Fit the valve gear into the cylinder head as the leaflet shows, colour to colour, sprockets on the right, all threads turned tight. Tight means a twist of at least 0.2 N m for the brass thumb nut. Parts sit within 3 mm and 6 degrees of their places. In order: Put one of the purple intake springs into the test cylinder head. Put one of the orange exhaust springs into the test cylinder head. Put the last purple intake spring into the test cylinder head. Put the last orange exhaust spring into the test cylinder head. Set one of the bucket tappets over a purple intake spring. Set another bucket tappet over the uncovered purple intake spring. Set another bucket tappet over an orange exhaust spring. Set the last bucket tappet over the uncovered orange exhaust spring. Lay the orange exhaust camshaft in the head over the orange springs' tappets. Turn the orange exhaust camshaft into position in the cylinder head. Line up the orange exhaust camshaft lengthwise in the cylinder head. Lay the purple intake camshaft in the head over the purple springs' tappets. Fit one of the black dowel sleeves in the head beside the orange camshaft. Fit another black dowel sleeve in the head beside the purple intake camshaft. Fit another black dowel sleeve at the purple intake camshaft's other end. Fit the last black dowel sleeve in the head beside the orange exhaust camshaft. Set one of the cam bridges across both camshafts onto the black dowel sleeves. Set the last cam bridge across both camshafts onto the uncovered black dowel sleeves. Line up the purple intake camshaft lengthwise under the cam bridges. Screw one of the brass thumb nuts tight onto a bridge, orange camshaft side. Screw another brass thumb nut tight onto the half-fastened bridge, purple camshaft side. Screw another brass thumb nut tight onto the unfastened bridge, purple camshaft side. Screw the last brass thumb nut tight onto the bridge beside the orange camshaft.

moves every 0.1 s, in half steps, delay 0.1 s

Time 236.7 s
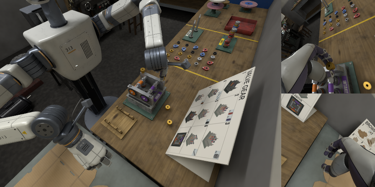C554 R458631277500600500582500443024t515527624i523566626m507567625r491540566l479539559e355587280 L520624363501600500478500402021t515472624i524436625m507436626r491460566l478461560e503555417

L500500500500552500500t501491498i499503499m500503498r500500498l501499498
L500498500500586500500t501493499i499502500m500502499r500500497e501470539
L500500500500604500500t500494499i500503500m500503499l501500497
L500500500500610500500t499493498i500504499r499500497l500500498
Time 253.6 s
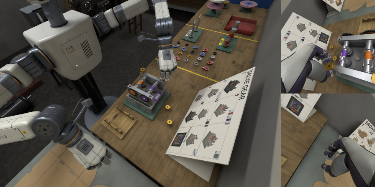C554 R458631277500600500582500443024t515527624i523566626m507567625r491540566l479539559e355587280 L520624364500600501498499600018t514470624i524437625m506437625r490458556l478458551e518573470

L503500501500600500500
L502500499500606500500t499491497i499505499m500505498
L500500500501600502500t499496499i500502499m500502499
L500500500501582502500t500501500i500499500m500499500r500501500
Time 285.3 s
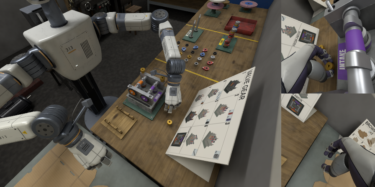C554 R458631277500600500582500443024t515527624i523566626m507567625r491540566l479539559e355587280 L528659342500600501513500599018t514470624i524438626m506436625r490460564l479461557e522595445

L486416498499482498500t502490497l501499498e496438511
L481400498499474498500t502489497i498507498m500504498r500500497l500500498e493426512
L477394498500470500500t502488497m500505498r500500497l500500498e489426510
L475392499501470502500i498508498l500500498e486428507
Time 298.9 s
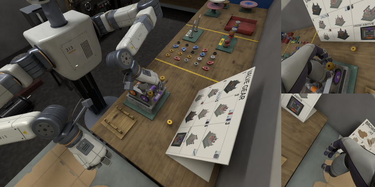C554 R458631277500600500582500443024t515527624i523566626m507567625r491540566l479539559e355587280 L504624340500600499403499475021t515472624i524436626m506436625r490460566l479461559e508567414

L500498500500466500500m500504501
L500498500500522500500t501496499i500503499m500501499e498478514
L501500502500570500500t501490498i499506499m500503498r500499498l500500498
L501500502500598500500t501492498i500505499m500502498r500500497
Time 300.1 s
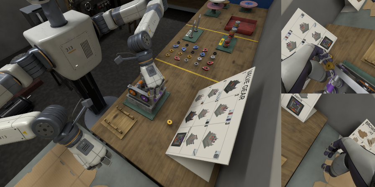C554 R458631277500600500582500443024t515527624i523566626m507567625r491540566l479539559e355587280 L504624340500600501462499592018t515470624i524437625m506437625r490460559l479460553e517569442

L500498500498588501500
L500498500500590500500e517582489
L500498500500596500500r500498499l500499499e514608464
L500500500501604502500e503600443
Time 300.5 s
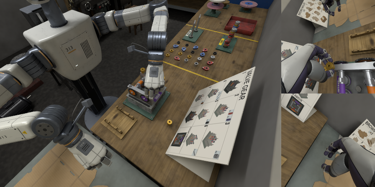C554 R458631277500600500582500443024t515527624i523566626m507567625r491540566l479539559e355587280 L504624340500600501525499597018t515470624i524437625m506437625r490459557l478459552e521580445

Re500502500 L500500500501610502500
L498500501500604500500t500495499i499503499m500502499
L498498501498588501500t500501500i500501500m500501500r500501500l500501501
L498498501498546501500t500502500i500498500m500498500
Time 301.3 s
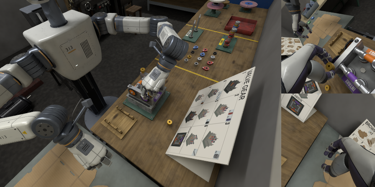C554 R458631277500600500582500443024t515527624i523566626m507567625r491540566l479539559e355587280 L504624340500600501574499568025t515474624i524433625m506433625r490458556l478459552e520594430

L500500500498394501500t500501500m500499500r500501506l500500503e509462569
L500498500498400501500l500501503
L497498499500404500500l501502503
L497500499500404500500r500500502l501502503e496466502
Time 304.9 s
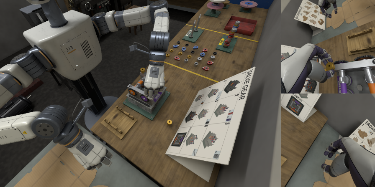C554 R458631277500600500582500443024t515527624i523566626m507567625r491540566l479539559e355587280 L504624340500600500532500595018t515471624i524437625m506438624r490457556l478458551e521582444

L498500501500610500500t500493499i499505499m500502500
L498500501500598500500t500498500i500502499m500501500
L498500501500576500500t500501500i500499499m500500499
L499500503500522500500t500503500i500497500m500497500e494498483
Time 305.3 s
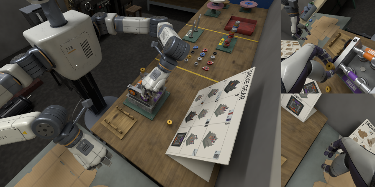C554 R458631277500600500582500443024t515527624i523566626m507567625r491540566l479539559e355587280 L504624340499600500586500551019t514471625i524437625m506437625r490457556l478458551e519594429

L501500502500466500500t500503500i500496500m500496500
L501500502501422497500m500497500
L501498502499400498500i500497500r500502502l500501502e518476578
L500500500499396498500m500499500r500501504
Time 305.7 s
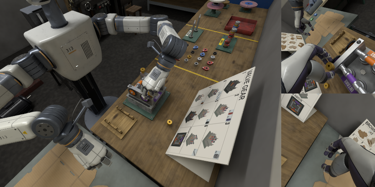C554 R458631277500600500583500443024t515527624i523566626m507567625r491540566l479539559e355587280 L504624340500600501568499573026t514474625i524433625m506433624r490457556l478458551e520594432

L500500500498400501500t501500500r501503504l501502505
L499500498498404501500m501499501r500501506l500501503
L500498500498404501500r500500504e495448518
L497498499500404500500r500500504l501501503e495464494
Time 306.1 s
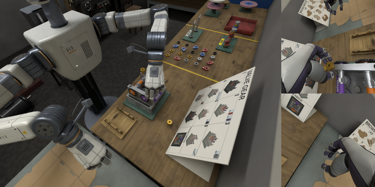C554 R458631277500600500582500443024t515527624i523566626m507567625r491540566l479539559e355587280 L504624340500600500504500600027t515474625i524432625m506432625r490460562l478460556e522587444

L498500501500400500500m500499500
L499502498500394500500r500500502l501501503
L501500497500388500500
L499498498500384500500r500500501
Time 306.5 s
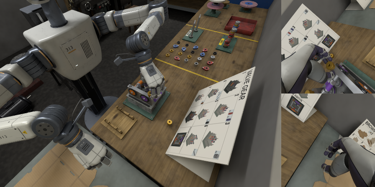C554 R458631277500600500582500443024t515527624i523566626m507567625r491540566l479539559e355587280 L504624341499600500438500578028t515474625i524432625m506431625r490460565l479461559e520579440

L499500498502384499500e462462405
L499500498502384499500t500494500i500505500m500505500e454462400
L500500500502386499500e443452406
L498500501503388501500t500494500i500505500m500505500e433442413
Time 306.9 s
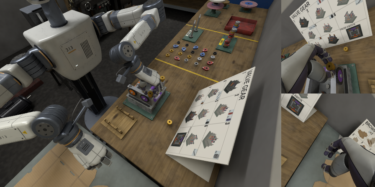C554 R458631277500600500582500443024t515527624i523566626m507567625r491540566l479539559e355587280 L504624340500600499400500509023t515472625i524434626m506434625r490460566l479461559e513572422

L498498501503402501500t500500499i500506500m500505500e429436428
L500498500502428499500i499501500m500505500e443454448
L500500500502482499500t501495499i499502499m500501499
L498500501501536502500t502489498i499503498m500502498r500500499l500499499
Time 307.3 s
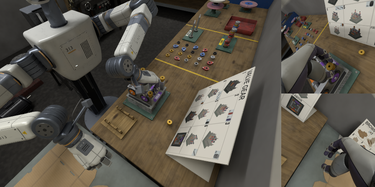C554 R458631277500600500582500443024t515527624i523566626m507567625r491540566l479539559e355587280 L504624340501600500413501451020t514473624i524437626m507438626r490460566l479461559e501561408

L499500503501580502500t502488498i499504499m500503498r500500497l501500497
L501500502500602500500t501490498i499505499m500504498
L502500499500612500500t500490498r500500497l501500497
L502500499500616500500t499489497i499507498m499505498r500500497
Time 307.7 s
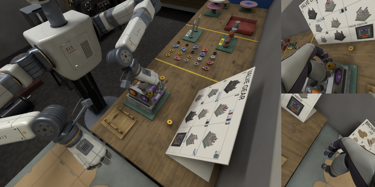C554 R458631277500600500582500443024t515527624i523566626m507567625r491540566l479539559e355587280 L504624340500600500400500506018t515470625i524436626m507437625r490460563l479461556e505560417

L500500500500616500500t499488497l500500498e546526600
L500500500498612501500t500487496m500506498r500500497l500500498
L500500500498608501500l500500498
L501500502498604501500r500499497l500499498e527544565
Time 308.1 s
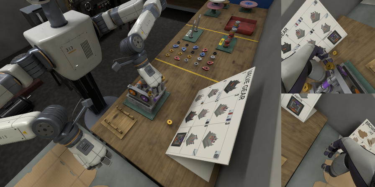C554 R458631277500600500582500443024t515527624i523566626m507567625r491540566l479539559e355587280 L504624340500600500436500576017t514469624i524437626m506437625r490460560l479461554e515565436

L500500500500598500500
L500500500500594500500
L500500500500594500500t500490497r500499498l500499499
L499500498500596500500t500492498i499505498m500505498e515590477
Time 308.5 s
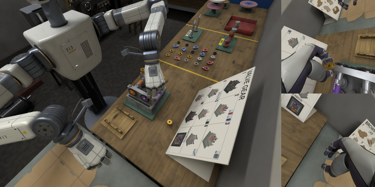C554 R458631277500600500582500443024t515527624i523566626m507567625r491540566l479539559e355587280 L504624340500600500498500600017t514469624i524437626m506437625r490459558l479460552e519574445

L499500498500600500500t500491498i499506498r499499499l500499499e510612453
L500500500501606502500t500491498i499505499r499499499
L499500503500608500500t500493498i500503499m500503498
L498500501500598500500t500498500i500502500m500501500
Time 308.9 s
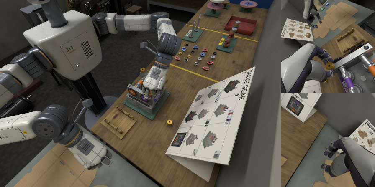C554 R458631277500600500582500443024t515527624i523566626m507567625r491540566l479539559e355587280 L504624340500600501565500576018t514470624i524437626m507437625r490458556l478459551e521593437

L498500501500576500500t500501500i500499500m500499500r501501500
L498500501500524500500t500503500i500497500m500497500
L501500502499466498500t500504500i500495500m500496500
L501500502499422498500e520492568
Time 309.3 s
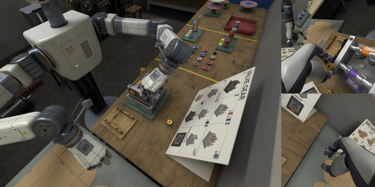C554 R458631277500600500582500443024t515527624i523566626m507567625r491540566l479539559e355587280 L504624340500600500587500549023t514473625i524435626m507435625r491459556l478459551e518595425

L501500502500400500500m500498500r500500501l500501501
L500498500500392500500t501501500r500502503
L500498500498396501500t501500500r499501505l500502505e507458559
L497498499498402501500
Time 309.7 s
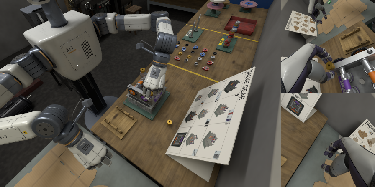C554 R458631277500600500582500443024t515527624i523566626m507567625r491540566l479539559e355587280 L504624340500600501537499593028t514475625i524432626m507432625r491460558l478460552e522592440

L498498501498404501500r500500503
L500500500500402500500r500499504l501500502e496476493
L502500499500398500500l501500502
L498500496500394500500r500499503
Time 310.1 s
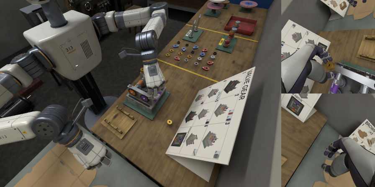C554 R458631277500600500582500443024t515527624i523566626m507567625r491540566l479539559e355587280 L504624341500600500477500597028t514475625i524432626m507432625r490460563l478461556e521584444

L499498498500388500500r500500502l500500502
L499500498502386499500l500500502e471466409
L499500498502386499500e464466404
L499500498502384499500t501493500i499506500m500505500e453454403
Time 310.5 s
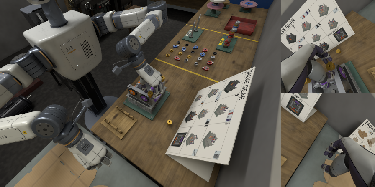C554 R458631277500600500582500443024t515527624i523566626m507567625r491540566l479539559e355587280 L504624340499600499411500546028t514475625i524432626m507432625r490459566l479461559e518579431

L498500501502384499500e437430408
L498500501503388501500t500494500i500506500m500505500e425420414
L500498500503404501500t500500499i500502499m500505500e428432430
L500498500502426499500t501496499i500503499m500501500e446460448
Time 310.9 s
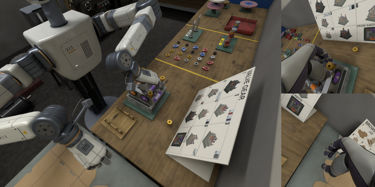C554 R458631277500600500582500443024t515527624i523566626m507567625r491540566l479539559e355587280 L504624340500600499405500469020t514471625i524436626m507436626r490459566l479461559e506566413

L500498500500460500500t502491498i499505499m500502499r500500499l500500499
L498500501500486500500t503486497i499506499m499504498r500500497l501500497
hold
Li499506498m500505498r500500497l501499497
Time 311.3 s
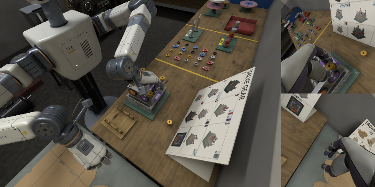C554 R458631277500600500582500443024t515527624i523566626m507567625r491540566l479539559e355587280 L504624340500600499416500446018t514470625i524437626m506437626r490459564l479461558e499561406

Li499507498r500500497l501499498
L501500502500516500500m500504498l500500498
L503500501500542500500r500500497l500500498e511486528
L503498501500572500500t501490497i498506498m500503498l500500498
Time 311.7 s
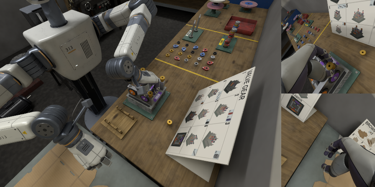C554 R458631277500600500582500443024t515527624i523566626m507567625r491540566l479539559e355587280 L504624340500600500412500453017t515470625i525437626m506438625r490460561l479460555e500561407

L502498499500596500500m500502499r500499497l500499498
L502500499500610500500t501489497m500503499l500499498e544494585
L500500500500614500500t501490497m500502499
L500498500500614500500t501489497m500503499r499499498l500499499e546518598
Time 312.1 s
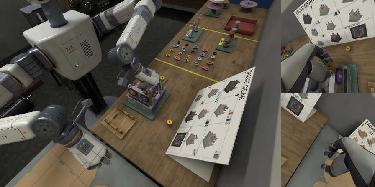C554 R458631277500600500582500443024t515527624i523566626m507567625r491540566l479539559e355587280 L504624340500600500402500520018t515470625i524437626m506438625r490459558l479459552e506559420

L500500500501612502500t501488497i499507498l500499499
L500500500501610502500t500487497i499508498m500504499e538540586
L500498500498602501500r500499499
L500500500498596501500
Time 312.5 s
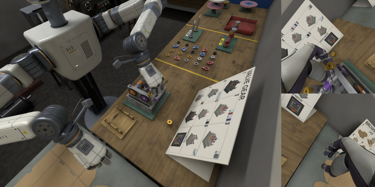C554 R458631277500600500582500443024t515527624i523566626m507567625r491540566l479539559e355587280 L504624340500600501444499583017t515469625i524436626m506437625r490458556l478458551e515564438

L500500500498592501500t500489497
L499500498500590500500t500491498i499507498m500503499
L499500498500592500500e518578491
L497500499500596500500e516608470
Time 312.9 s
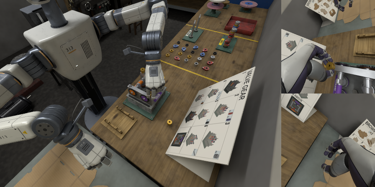C554 R458631277500600500582500443024t515527624i523566626m507567625r491540566l479539559e355587280 L504624340500600500505500600018t514470625i524437626m506437625r490457556l478458551e520575446

L498500501500602500500t501490497
L498500501500608500500
L498500501500606500500t501494499i499504499m500502499
L498500501500592500500t500499500i500501500m500501500
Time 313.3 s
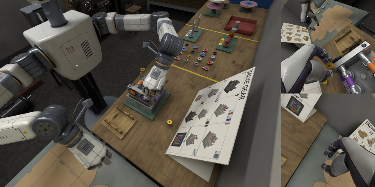C554 R458631277500600500582500443024t515527624i523566626m507567625r491540566l479539559e355587280 L504624340500600501570500571018t514470625i524437626m506437625r490457556l478458551e521592436

L498500501500558500500t500502500i500498500m500498500
L498500501499502498500t500504500i500496500m500496500
L499500503499448498500t500506500i500494500m500493500r500501501l500501501
L502500504500410500500t501504499i500496500m500496500r500503503e521486579
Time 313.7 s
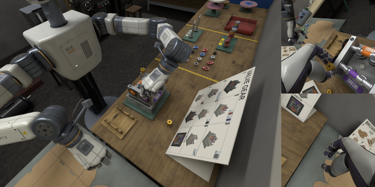C554 R458631277500600500582500443024t515527624i523566626m507567625r491540566l479539559e355587280 L504624340500600500585500553024t514474625i524434626m506434625r490457556l478458551e518594426

L501500502500396500500t501501499r500502506l501502505
L500498500500396500500m500501500r500501504l501501504
L497500499499402498500t500499500r500500503
L499498498497404499500t500499500r500500502l501501503e497450530
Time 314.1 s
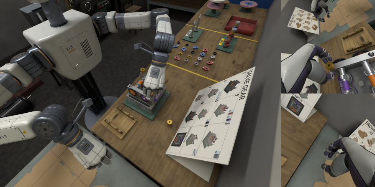C554 R458631277500600500582500443024t515527624i523566626m507567625r491540566l479539559e355586280 L504624341500600501531499595029t515476624i524431626m506431625r490460561l479460555e522590441

L500498500498404501500r500500502
L500498500500402500500r500500502e494474483
L499498498500396500500i500501500r500500502l500500502
L499502498500392500500r500500502
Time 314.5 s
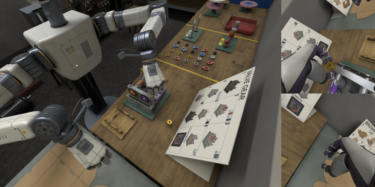C554 R458631277500600500582500443024t515527624i523566626m507567625r491540566l479539559e355587280 L504624341500600500464500593029t515475624i524431626m506432625r490460564l479461558e521582444

L499500498500388500500r500500502
L499500498500386500500e467460409
L499500498500384500500e459462402
L500500500502384499500t500495500i500507500m500505500e449456405
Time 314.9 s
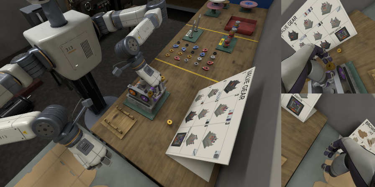C554 R458631277500600500582500443024t515527624i523566626m507567625r491540566l479539559e355587280 L504624340500600499408500540028t515475624i524432626m506432625r490460566l479461559e517576430

L498502501503384501500e434438405
L498500501503394501500i500507499m500505500e429434419
L498498501502410499500t501501500i500502499m500505500e437450435
L498498501502450499500t501501500i499502499m500505500
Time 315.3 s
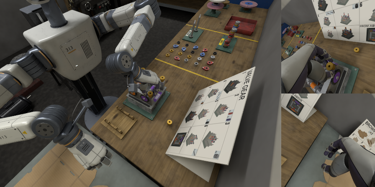C554 R458631277500600500582500443024t515527624i523566626m507567625r491540566l479539559e355587280 L504624340500600499406500465020t514472624i525437626m506437626r490460566l479461559e505564412

L500498500500506500500t501497499i499504499m500501499e492484502
R501500502 L500500500501556502500t501492499i499506499m500503498r500500498l500499499e517484539
L498498501500592500500t501489497i499507498m500504497r500500497l501500497
L498498501500608500500t500491498i499506498m500503498
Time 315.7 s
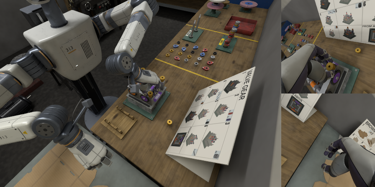C554 R458631277500600500582500443024t515527624i523566626m507567625r491540566l479539559e355587280 L504624340500600500403500476018t515472624i524438626m506438625r490460565l479461559e502560411

L500500500500614500500t500493498r500500497l501500497
L500500500500614500500t500492498i498507498m500504498r500500497
L498498501498614501500t500490498l500500498
L498498501498612501500t500489497i499508498m500505498r500500497l500500498e539540590
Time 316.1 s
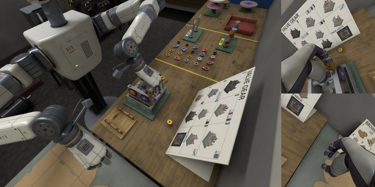C554 R458631277500600500582500443024t515527624i523566626m507567625r491540566l479539559e355587280 L504624340500600500415500552018t515471624i524438626m506438625r490460561l479461555e512562428

L498498501498608501500l500500498
L498500501500602500500r500499497l500499498
L500500500501596502500l500499498
L500498500501592502500
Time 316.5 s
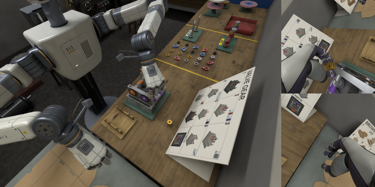C554 R458631277500600500582500443024t515527624i523566626m507567625r491540566l479539559e355587280 L504624340501600500473500596017t515470624i525438626m506437625r490460558l479460553e518571443

L500498500499592503500r499499499l500499499e515570499
L498498501499598503500e514602473
L498500501498602501500t501492498m500504499r500499499l500499499e505602446
L499500503500608500500t501494499i498507498r500499499
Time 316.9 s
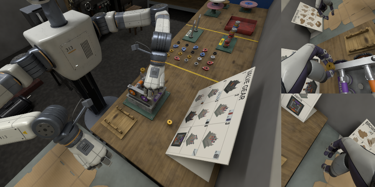C554 R458631277500600500582500443024t515527624i523566626m507567625r491540566l479539559e355587280 L504624340500600501530500595017t515470624i525438626m506437625r490459557l478459552e521586443

L499500503500606500500t501496499i499504499m500502499
L499500503500592500500t500499500i500501500m500501500r500500501
L499500503500558500500t500501500i500498500m500498500r500501501l500500501
L501498502500500500500t500503500i500496500m500496500
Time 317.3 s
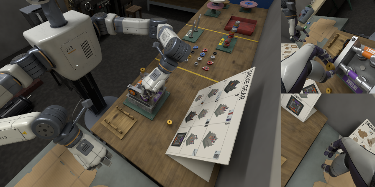C554 R458631277500600500582500443024t515527624i523566626m507567625r491540566l479539559e355587280 L504624340499600500588501547019t514472624i525438626m506437626r490458557l478459551e519596428

L501500502501446497500t500504500i500495500m500495500e515492548
L501500502501410497500
L501500502499396498500t501500500i500496500m500498500r500500503l501502502
L500500500498394501500r500501504l500501503e511468573
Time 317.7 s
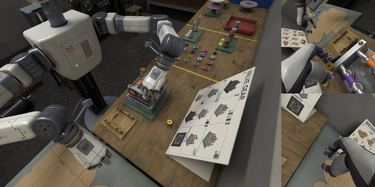C554 R458631277500600500582500443024t515527624i523566626m507567625r491540566l479539559e355587280 L504624340500600501562499578028t514476624i525433626m506432626r490459557l478459552e521594434

L499498498498398501500i499499500l501502504
L497498499498402501500i499500499l501501505
L497500499500404500500r500500502
L500500500500402500500r500500502l500500503e496482482
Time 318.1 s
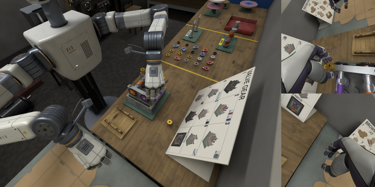C554 R458631277500600500582500443024t515527624i523566626m507567625r491540566l479539559e355587280 L504624340500600500496500600028t515474624i524431625m506432625r490460561l479461557e522587444

L500500500500396500500r500500502
L499500498498390501500r500500502
L499500498500388500500r500500502e477464420
L499498498502384499500r500500502e466454408
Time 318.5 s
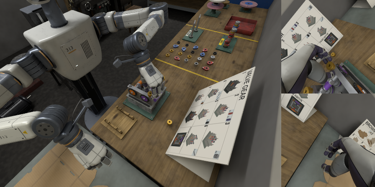C554 R458631277500600500582500443024t515527624i523566626m507567625r491540566l479539559e355587280 L504624341499600499430500571028t515474624i524431625m506432625r490460564l478461559e520582438

L499500498502384499500
L499500498502384499500t500495500i500504500m500505500e447446406
L500502500503386501500e432422411
L500498500502396499500t500495500i500504500m500505500e425416423
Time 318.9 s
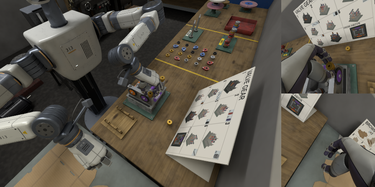C554 R458631277500600500582500443024t515527624i523566626m507567625r491540566l479539559e355587280 L504624340500600499400500498024t515472624i524433625m506434626r490460566l479461559e512574419

L498498501502412499500t500501500i500504500m500505500e436446438
L500498500500438500500t501501500m500505500e456470459
Lt501496499i500501500m500502499
Lt501491498i499502499m500503498r500499499l500500499
